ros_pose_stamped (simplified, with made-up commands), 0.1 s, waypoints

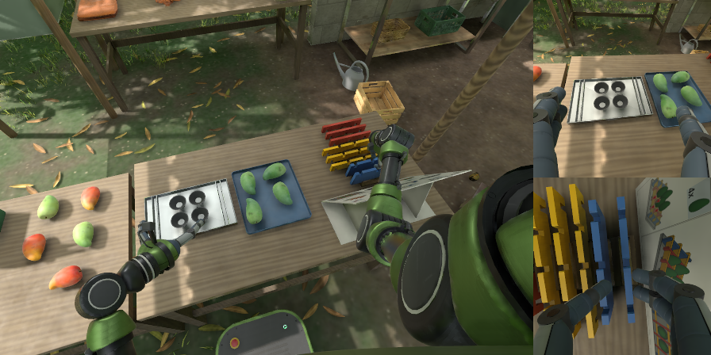R 575 -605 143, 0 -26 -97, -100 -1 0, 25, tips 0 -21 145, 12 20 147, -12 20 147. L 422 150 318, 81 -14 -57, -17 -98 0, 126, tips 0 75 145, 12 -74 147, -12 -74 147. Base. Head -16 57. Camera 100 -21 959, 53 -15 -84, -27 -96 0
right_pose: {position: {x: 0.5750, y: -0.6052, z: 0.1429}, orientation: {x: 0.705, y: -0.697, z: 0.092, w: 0.091}}
right_gripper: {position: 0.0248}
right_thumb: {thumb_x: 0.0000, thumb_y: -0.0214, thumb_z: 0.1453}
right_index: {index_x: 0.0115, index_y: 0.0205, index_z: 0.1466}
right_middle: {middle_x: -0.0115, middle_y: 0.0205, middle_z: 0.1466}
left_pose: {position: {x: 0.4222, y: 0.1495, z: 0.3180}, orientation: {x: 0.884, y: -0.078, z: 0.460, w: 0.040}}
left_gripper: {position: 0.1261}
left_thumb: {thumb_x: 0.0000, thumb_y: 0.0752, thumb_z: 0.1454}
left_index: {index_x: 0.0115, index_y: -0.0741, index_z: 0.1465}
left_middle: {middle_x: -0.0115, middle_y: -0.0741, middle_z: 0.1465}
base: {forward: 0.0000, left: 0.0000, turn_left: 0.000}
head: {pan: -0.273, tilt: 0.992}

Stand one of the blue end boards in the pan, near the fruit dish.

right_pose: {position: {x: 0.5703, y: -0.6043, z: 0.1241}, orientation: {x: 0.705, y: -0.697, z: 0.093, w: 0.092}}
right_gripper: {position: 0.0243}
right_thumb: {thumb_x: 0.0000, thumb_y: -0.0216, thumb_z: 0.1451}
right_index: {index_x: 0.0115, index_y: 0.0201, index_z: 0.1467}
right_middle: {middle_x: -0.0115, middle_y: 0.0201, middle_z: 0.1467}
left_pose: {position: {x: 0.4223, y: 0.1492, z: 0.3180}, orientation: {x: 0.883, y: -0.077, z: 0.461, w: 0.042}}
base: {forward: 0.0000, left: 0.0006, turn_left: 0.000}
head: {pan: -0.264, tilt: 0.991}
